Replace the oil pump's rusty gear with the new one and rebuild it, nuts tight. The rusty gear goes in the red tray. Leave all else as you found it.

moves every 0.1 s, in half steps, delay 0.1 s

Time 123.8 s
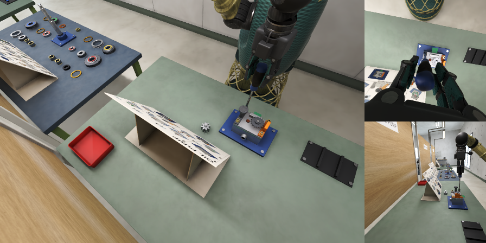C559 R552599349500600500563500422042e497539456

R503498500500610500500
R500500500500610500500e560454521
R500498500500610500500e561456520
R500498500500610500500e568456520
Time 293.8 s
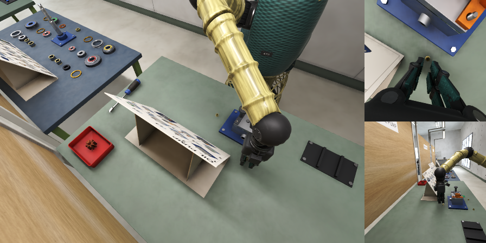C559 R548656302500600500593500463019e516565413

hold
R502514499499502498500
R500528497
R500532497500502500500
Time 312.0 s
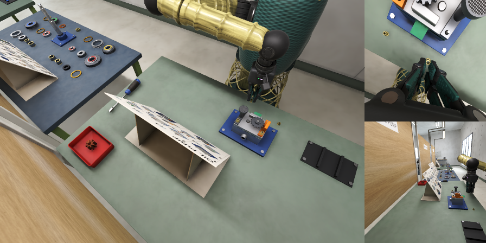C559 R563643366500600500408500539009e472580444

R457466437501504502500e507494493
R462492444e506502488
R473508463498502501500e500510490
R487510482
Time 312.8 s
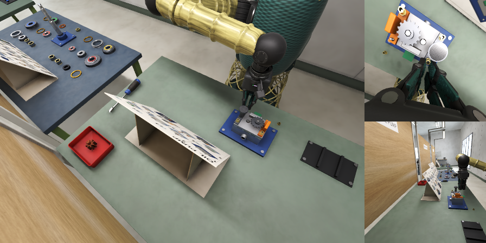C559 R554638354500600500409500541009e473580442

hold
R500506500
R501516502
R501520502498502501500
R500516500498506501500
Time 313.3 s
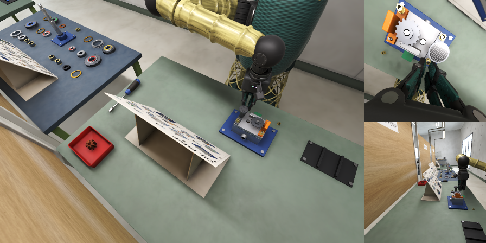C559 R554640354500600500409500541009e473580442

R503510498500524500500
R506504495500548500500e509488496
R510502493500560500500e512484496
R507502493500556500500e513482498
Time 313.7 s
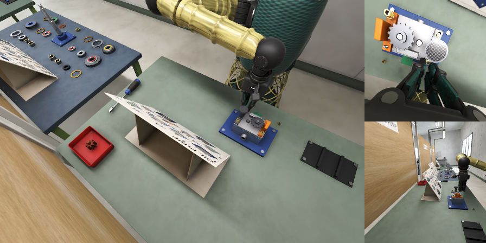C559 R555642353499600499422500562009e474579442

R505502494500540500500e509486499
R502502496500520500500
hold
hold
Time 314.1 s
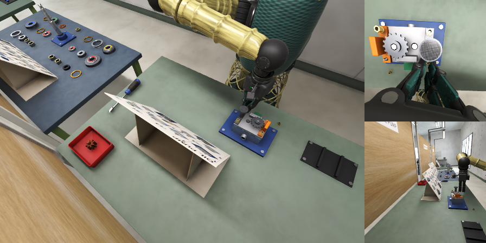C559 R556642352499600500439500579009e476576441

R500498500
R500494500
hold
hold
R500494500500500500510
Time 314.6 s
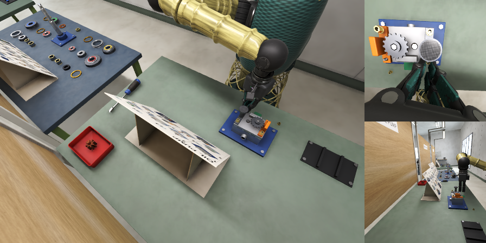C559 R556642352500600500439500579009e476576441

R500494500498500501509
hold
hold
hold
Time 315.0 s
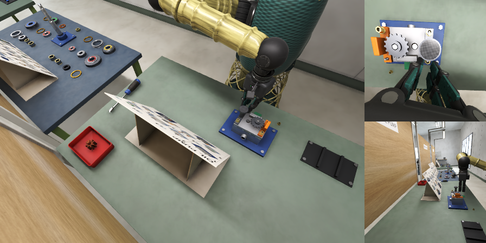C559 R556641352499600499439500579018e476575442

hold
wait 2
R513484498502494499500
R529468496502488499500
R559468492500476500500e531488471
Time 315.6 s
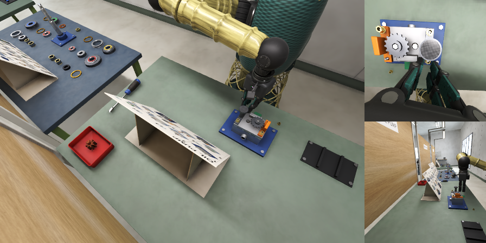C559 R557640352500600500438500578018e477575441

R586478490500466500500e544492451
R597492487500462500500e549496442
R598502489500462500500e551500441
R592524490500464500500e548510440
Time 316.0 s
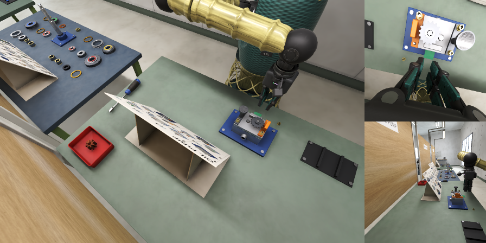C559 R573635350500600500422500562018e485573432

R582546490500466500500e542522442
R563568492500474500500e530532449
R541580495500484497500e516538461
R520574498500492497500e504534475
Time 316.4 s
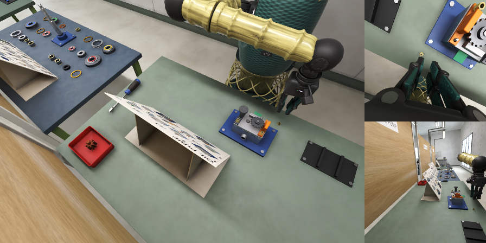C559 R591644348499600500409499541018e495577420

R507558500e499524486
R503528500e498512494
R501508502e497504500
Re498500501
